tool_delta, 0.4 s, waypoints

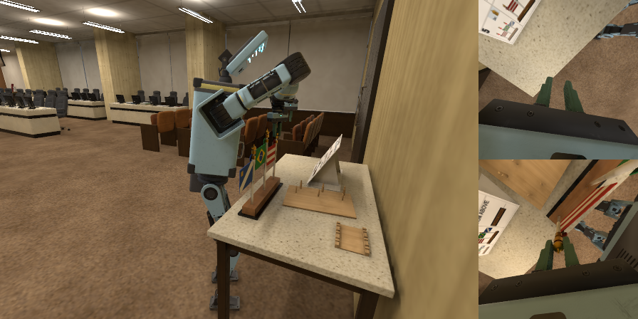R 215 248 1248, 1 100 0, -86 1 -51, 20. L 350 216 1614, 0 100 0, -100 0 -9, 24. Base. Camera 568, 1 31 95, 100 -2 0

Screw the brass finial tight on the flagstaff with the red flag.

R500500500500500501515 L500500500 B500500500
